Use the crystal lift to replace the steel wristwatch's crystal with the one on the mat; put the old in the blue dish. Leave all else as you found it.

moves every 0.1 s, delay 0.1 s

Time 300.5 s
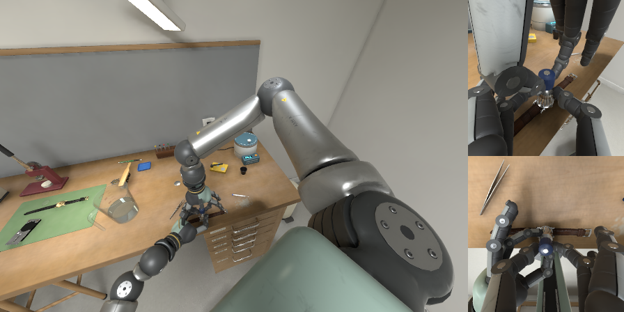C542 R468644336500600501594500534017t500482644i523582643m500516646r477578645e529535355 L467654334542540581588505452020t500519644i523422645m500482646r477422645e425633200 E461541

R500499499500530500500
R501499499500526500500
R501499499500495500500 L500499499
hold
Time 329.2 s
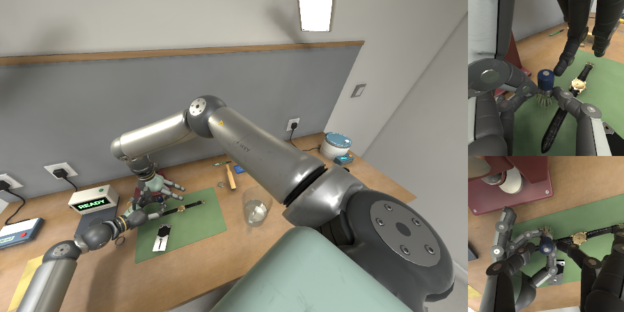C542 R419644349500600500599500515034t500473645i523602629m500525647r477600632e487539335 L418655347550541576582506443020t500519644i523422645m500481647r477422645e404618221 E461541

R501501499 L501501499
R501501499 L501501499
R501502499 L502501499
R502502499 L502501500
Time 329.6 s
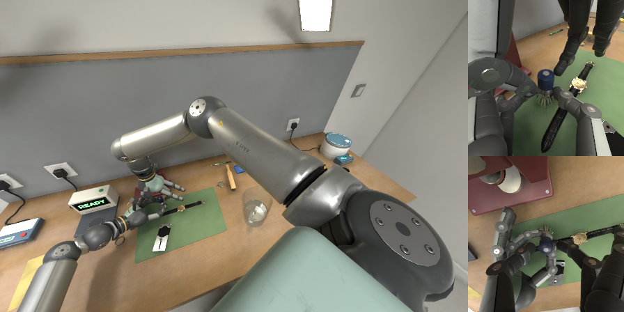C542 R419645349500600500599500515034t500473645i523602629m500525647r477600632e487540335 L418655347550541576582506443020t500519644i523422645m500481647r477422645e404618221 E461541

R502501499 L501501500
R502501500 L501501499
R501499499 L501499499
hold
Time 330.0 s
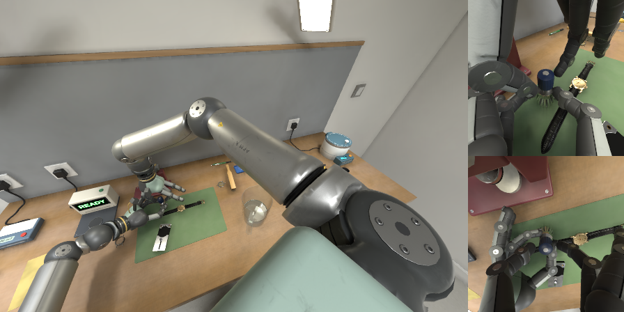C542 R419646349500600500599500515034t500473645i523602629m500525647r477600632e486541335 L418656347550540577582506443020t500519644i523422645m500481647r477422645e404619222 E461541

hold
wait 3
Rt500501500r500503497
R501499500t500505500m500496500
R501500500t500506500m500495500 L500500499
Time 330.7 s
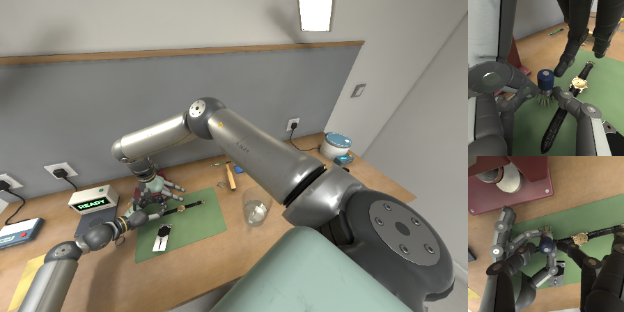C542 R419646349500600500599500515034t500474645i523602629m500525647r477599632e486540335 L418656347550540576582506443020t500519644i523422645m500481647r477422645e404619222 E461541

R501500499t500506500m500495500
Rt500506500m500495500
Rm500495500 L501499498
R502499499t500505498i500500501m500493498r500503497
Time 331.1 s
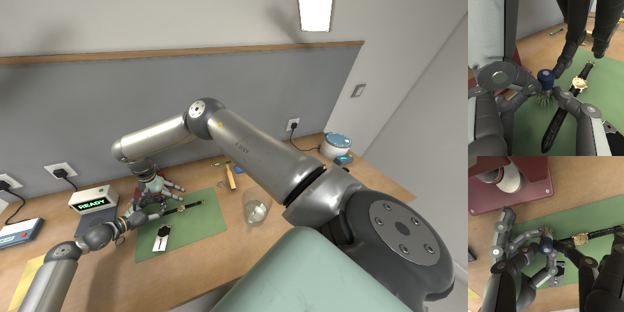C542 R419646349500600500599500515022t500480645i523602629m500519647r477599632e486541335 L418656347550540576582506443020t500519644i523422645m500481647r477422645e404618222 E461541

Rt500512495i500496504m500483493r500501499
Rt500519492i500494505m500473487r500497502 L502500500
Rt500519492i500492507m500473487r500495504 L501500500
R501499500500503500500t500520491i500493505m500472486r500495504
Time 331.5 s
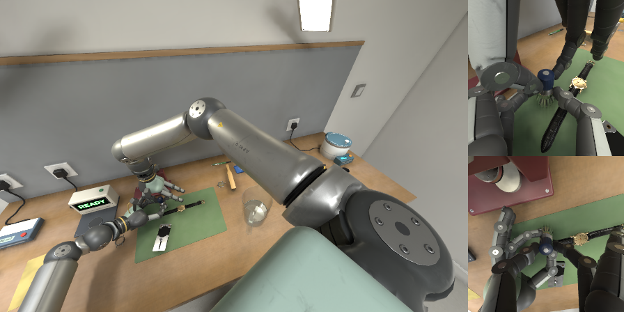C542 R419646349500600500599500515018t500482645i523598633m500517646r477595636e486541335 L418656347550540576582506443020t500519644i523422645m500481647r477422645e404619222 E461541

R501499500500516500500i500494505r500497502
R501499500500531501500i500493505r500498501
R502499500500542501500i500493504r500498501
R502498500499545500500i500496503r500497502 Lt500478491m500538478
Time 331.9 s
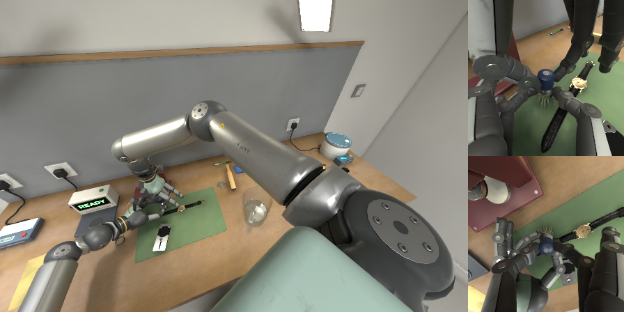C542 R419646349500600500599500483017t500482644i523590639m500517646r477590639e487543336 L418656347550540576582506443020t500519644i523422645m500481647r477422645e404618222 E461541

R502499500499541500500i500496502r500495503
R502499499500534500500t500515494m500478490r500497502
R502499499500521500500t500505498i500499500m500492497r500501499
Rt500499500i500502499m500500501r500503498
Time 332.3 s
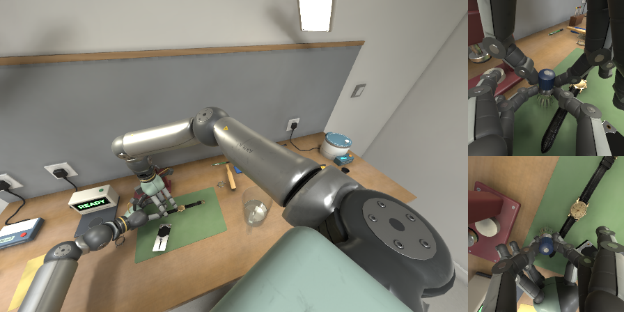C542 R419646349500600500574500433018t500482645i523585642m500517646r477586642e488547337 L418656347550540576582506443020t500519645i523422645m500482646r477422645e404618222 E461541

Rm500501500
hold
Rt500499500
R501499499500497500500t500497500m500502500
